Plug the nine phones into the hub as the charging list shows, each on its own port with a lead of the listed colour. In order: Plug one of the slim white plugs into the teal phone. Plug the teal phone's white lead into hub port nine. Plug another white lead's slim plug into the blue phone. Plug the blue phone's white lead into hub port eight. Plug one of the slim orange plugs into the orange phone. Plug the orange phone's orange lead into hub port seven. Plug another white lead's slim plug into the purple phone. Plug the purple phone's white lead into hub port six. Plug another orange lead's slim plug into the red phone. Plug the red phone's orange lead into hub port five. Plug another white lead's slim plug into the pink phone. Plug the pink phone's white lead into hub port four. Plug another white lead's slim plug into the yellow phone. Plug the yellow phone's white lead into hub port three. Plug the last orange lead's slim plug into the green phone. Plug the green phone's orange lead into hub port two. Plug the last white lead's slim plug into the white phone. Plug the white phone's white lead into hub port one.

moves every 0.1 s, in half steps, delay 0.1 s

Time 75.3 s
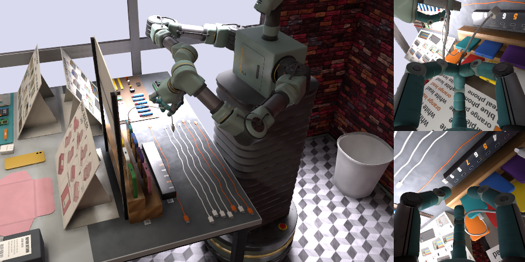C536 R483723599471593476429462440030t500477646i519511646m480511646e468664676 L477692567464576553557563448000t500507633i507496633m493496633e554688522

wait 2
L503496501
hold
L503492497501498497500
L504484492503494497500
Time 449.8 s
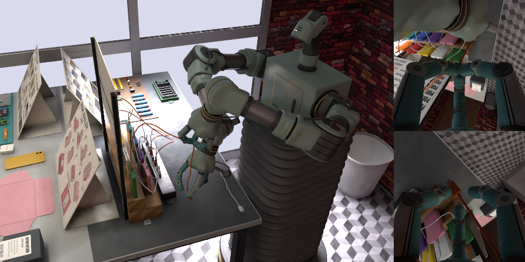C536 R503727489462588472428453449029t500478647i520512646m480512647e513651570 L506676487471590533563544436000t500507634i507496634m493496634e589647456

Rt500506500i495497500m505497500
Rt500506500i495497500m505497500
Rt500506500i495497500m505497500
Rt500506500i495497500m505497500
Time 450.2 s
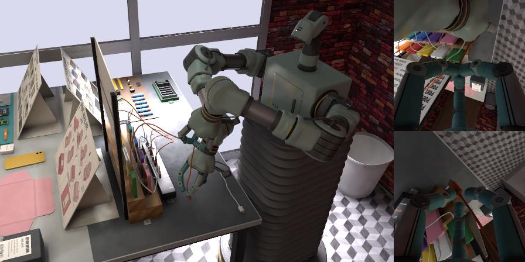C536 R503727489462588472428453449015t500486647i515509647m486508647e513651570 L506676487471590533563544436000t500507634i507496634m493496634e589647456

Rt500506500i495497500m505497500
Rt500506499i495497499m505497499
Ri494497499m506497499
Rt500503498i495497497m505498497
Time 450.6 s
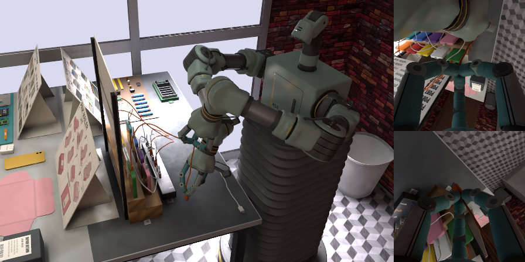C536 R503727489462588472428453449003t500494647i510506648m491505647e513651570 L506676487471590533563544436000t500507634i507496634m493496634e589647456

Rt500505498i492496496m508496496
Rt500505498
Ri492496496
hold
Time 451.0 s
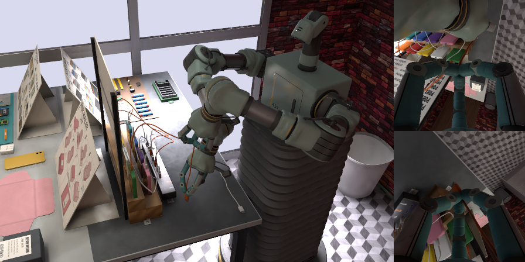C536 R503727489462588472428453449000t500496646i510505648m492504647e513651570 L506676487471590533563544436000t500507634i507496634m493496634e589647456

hold
Rt500501498i493497496m506497496
Rt500493500i500501498m499501498
Rt500484501i507505499m491506500
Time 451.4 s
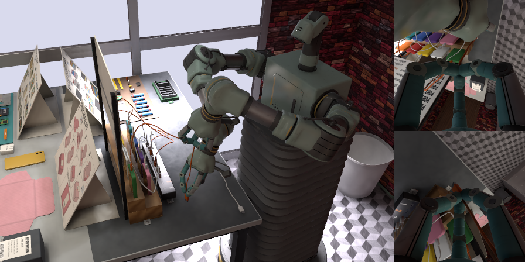C536 R503727489462588472428453449000t500496646i510505648m492504647e513651570 L506676487471590533563544436000t500507634i507496634m493496634e589647456

Rt500482501i510507499m489508500
Ri510507500m489507500
Ri506504500m494503500
hold
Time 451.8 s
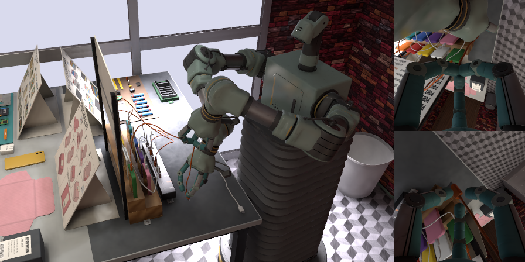C536 R503727489462588472428453449028t500478647i519511646m481511646e513651570 L506676487471590533563544436000t500507634i507496634m493496634e589647456

hold
hold
hold
hold
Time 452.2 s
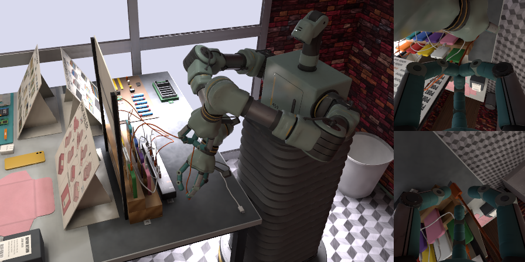C536 R503727489462588472428453449031t500477647i520512646m480511646e513651570 L506676487471590533563544436000t500507634i507496634m493496634e589647456

hold
hold
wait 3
R497498503
R495498504t500504500i497498500m503498500
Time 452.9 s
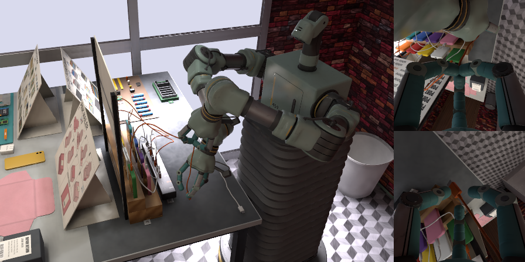C536 R503727489462588472428453449031t500477647i520512646m480511646e513651570 L506676487471590533563544436000t500507634i507496634m493496634e589647456

R495498504t500505500m504498500
Rt500505500i497498500m504498500
Rt500505500i496498500m504498500
Rt500505500m504498500
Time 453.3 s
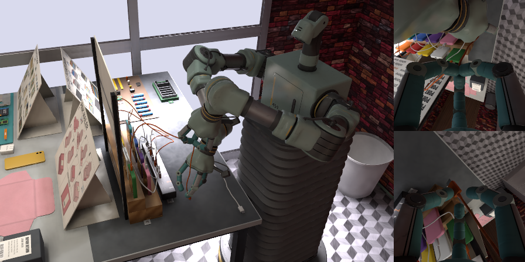C536 R503727489462588472428453449022t500482647i518510646m484509646e512651571 L506676487471590533563544436000t500507634i507496634m493496634e589647456

Rt500505500i496498500m504498500
Rt500505500i496498500m504498500
Rt500505500i496498500m504498500
Rt500505500i496498500m504497500
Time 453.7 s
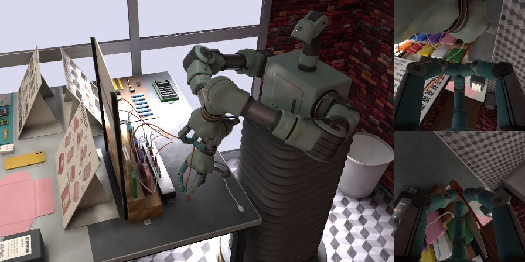C536 R503727489462588472428453449011t500489647i513508646m488507647e512651571 L506676487471590533563544436000t500507634i507496634m493496634e589647456

Rt500505500i496497500m504497500
Rt500505500i496497500m505497500
Rt500504500i496497500m505497500
Rt500503499i496498498m504498498
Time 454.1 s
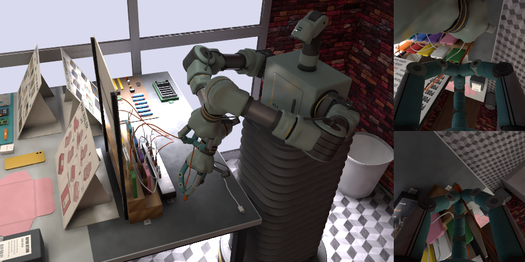C536 R503727489462588472428453449003t500493647i510506647m491505648e512651571 L506676487471590533563544436000t500507634i507496634m493496634e589647456

Rt500506497i492496496m508496495
Rt500506497m508496495
hold
Rm508496496
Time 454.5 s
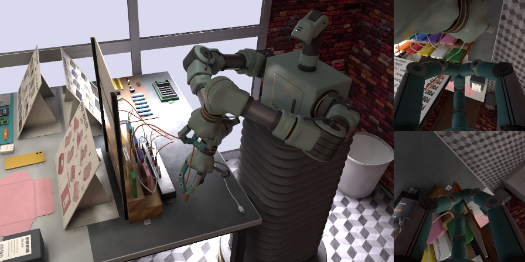C536 R503727489462588472428453449000t500496646i510505648m492504647e512651571 L506677487471590533563544436000t500507634i507496634m493496634e589647456

Ri491496496
hold
hold
Rt500502498i493497496m506497496
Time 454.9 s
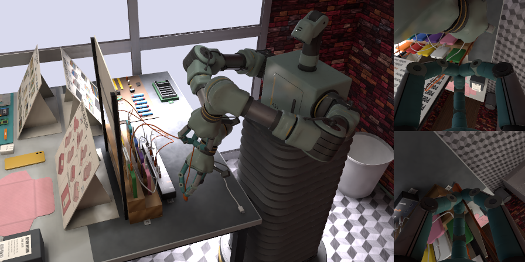C536 R503727489462588472428453449000t500496646i510505648m492504647e512651571 L506677487471590533563544436000t500507634i507496634m493496634e589647456

Rt500493500i500501498m499501498
Rt500484501i507505499m491506500
Rt500483501i510506499m488508500
Rt500487500i509506500
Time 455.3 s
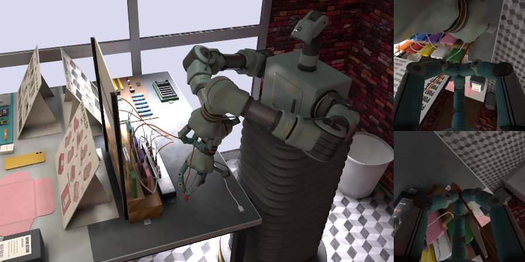C536 R503727489462588472428453449012t500486647i513507646m488506646e512651571 L506676487471590533563544436000t500507634i507496634m493496633e589647456

Rt500494500
Ri502501500
hold
hold
